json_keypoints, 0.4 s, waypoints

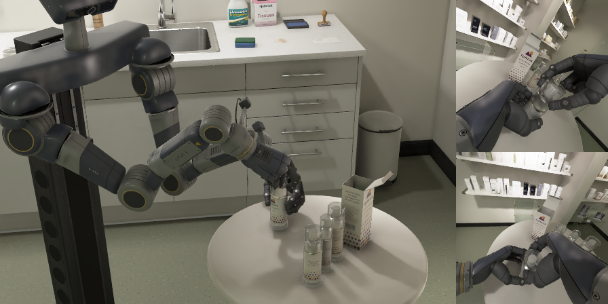R 584 129 1095, -14 43 -89, 96 29 -1, 34, tips 14 22 124, 24 70 125, 6 73 125, -10 41 57, -22 41 52. L 587 127 1032, 35 -86 -37, -93 -37 -1, 34, tips 17 -20 124, 21 -69 125, 4 -71 125, -12 -70 122, -28 -67 109. Camera 1377 -987 1879, -58 68 -46, 77 64 -3
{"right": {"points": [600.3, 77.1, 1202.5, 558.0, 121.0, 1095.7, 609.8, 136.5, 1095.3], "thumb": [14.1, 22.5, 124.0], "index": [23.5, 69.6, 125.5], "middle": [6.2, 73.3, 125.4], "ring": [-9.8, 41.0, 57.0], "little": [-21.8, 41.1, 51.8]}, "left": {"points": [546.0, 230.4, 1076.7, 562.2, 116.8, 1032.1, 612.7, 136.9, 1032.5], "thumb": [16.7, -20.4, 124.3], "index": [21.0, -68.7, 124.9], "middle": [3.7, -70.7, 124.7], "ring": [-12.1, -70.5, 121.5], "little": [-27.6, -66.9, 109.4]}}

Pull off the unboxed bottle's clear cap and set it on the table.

{"right": {"points": [599.8, 76.3, 1241.7, 565.5, 123.0, 1134.9, 602.4, 134.1, 1134.8], "thumb": [17.2, 45.5, 118.1], "index": [21.9, 57.0, 122.3], "middle": [6.3, 60.1, 121.3], "ring": [-9.8, 43.3, 55.4], "little": [-21.4, 41.0, 51.7]}, "left": {"points": [546.3, 230.9, 1073.1, 569.2, 120.1, 1028.4, 605.7, 134.7, 1028.4], "thumb": [18.5, -54.6, 112.5], "index": [20.2, -51.8, 120.0], "middle": [3.9, -61.1, 121.9], "ring": [-11.7, -65.1, 121.0], "little": [-27.6, -67.4, 109.3]}}
